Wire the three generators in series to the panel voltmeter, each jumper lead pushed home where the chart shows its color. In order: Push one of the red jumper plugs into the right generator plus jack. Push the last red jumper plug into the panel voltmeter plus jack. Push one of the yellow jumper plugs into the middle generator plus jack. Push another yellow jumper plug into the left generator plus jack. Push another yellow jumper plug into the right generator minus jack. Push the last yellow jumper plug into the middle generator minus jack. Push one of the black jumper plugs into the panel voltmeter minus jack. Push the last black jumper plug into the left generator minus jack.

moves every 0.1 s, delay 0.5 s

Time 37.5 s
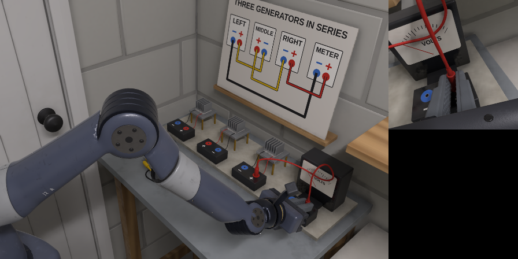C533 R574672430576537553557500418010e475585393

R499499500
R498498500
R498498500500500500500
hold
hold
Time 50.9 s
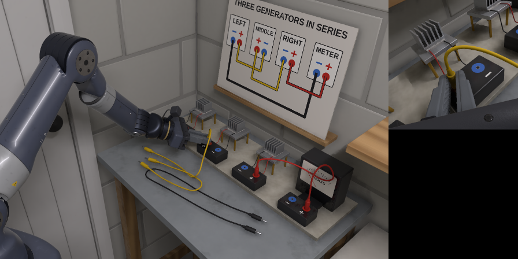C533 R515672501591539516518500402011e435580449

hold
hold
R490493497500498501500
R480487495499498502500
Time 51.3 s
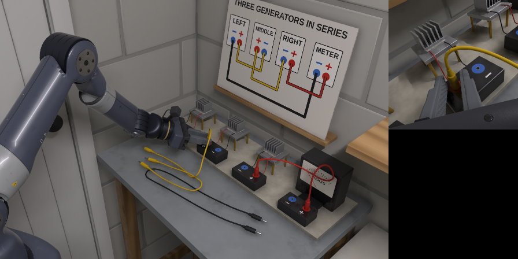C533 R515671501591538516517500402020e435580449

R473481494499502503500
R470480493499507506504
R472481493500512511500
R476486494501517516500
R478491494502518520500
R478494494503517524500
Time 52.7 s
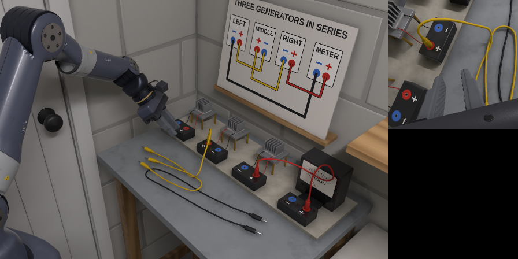C533 R487660495550586490475503403024e424562438

R486511494511505528500
R486513495512505527500
R486517495510505522500
R488519495505503516500
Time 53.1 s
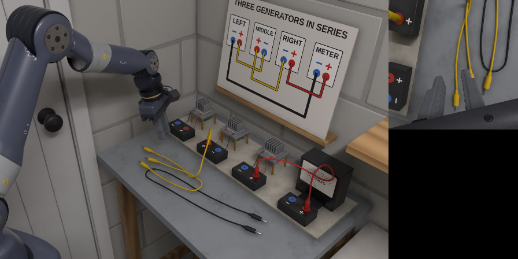C533 R479663493511599500465504406024e430561433

R492518497501501510500
R496515498
R498508499499500501500
R499502499
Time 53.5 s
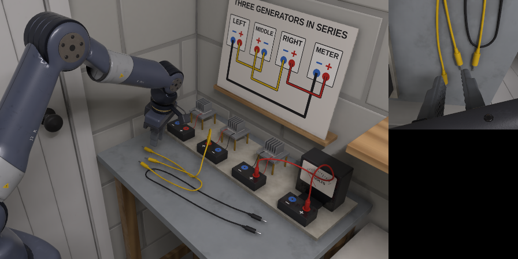C533 R473669491475595516457504410024e439564431

hold
hold
R499508500
R499515501501499500500
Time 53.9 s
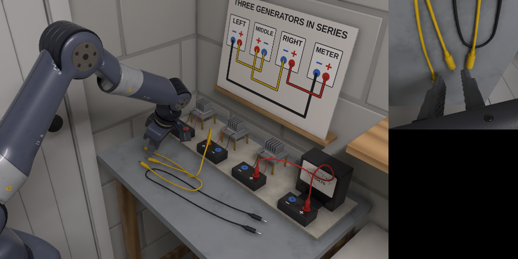C533 R470675490466593517456500410024e443569432

R500518501
R501516500500500500500
R500512500
R499507500
R499503499
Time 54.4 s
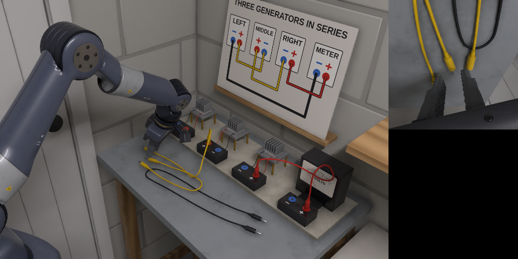C533 R470678491466593517456500410024e444570434

hold
hold
R500500499500500500476
hold
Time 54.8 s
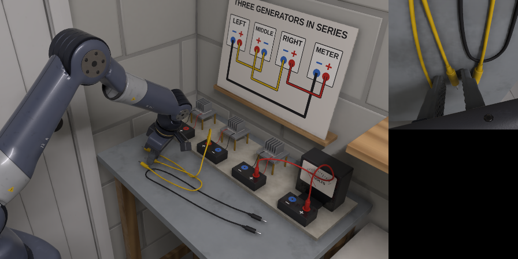C533 R470684491466593517456500410024e446574436

hold
hold
hold
hold
hold
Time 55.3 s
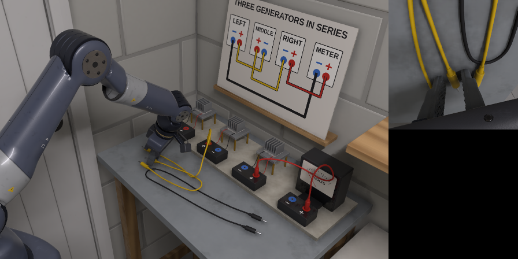C533 R470684491466593516456500410019e446574436

hold
R496489496
R492476493502500499500
R489464490502499497500
R487456489501498493500
R487452491498495485500
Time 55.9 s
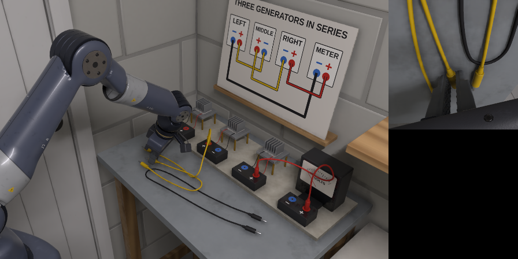C533 R470684491466593516456500410010e446574436

R489454494494492478500
R493462498492490474500
R497470501492490472500
R500476503493490471500
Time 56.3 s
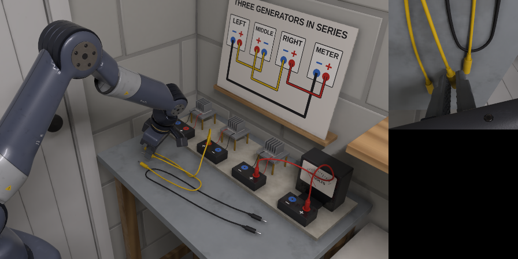C533 R467673488469593518457503410010e438562428

R502481504495489471500
R504483507496489470500
R506485509497488470500
R509489511499487471500
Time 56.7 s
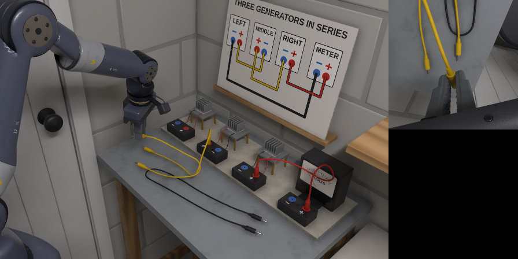C533 R463655486501600508471508405010e420550422

R512492514500485472500
R515495517500483473500
R518499520501482474500
R520504522502482478500
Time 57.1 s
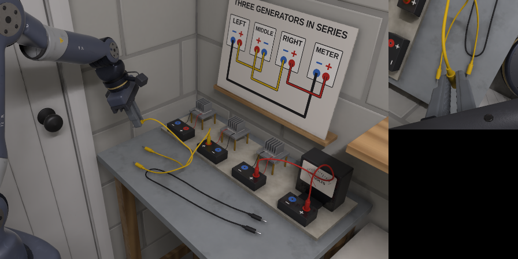C533 R464647489543590504491509401010e410547421

R522509523502481482500
R525513523503480486500
R526517523502481489500
R531524527502484492500
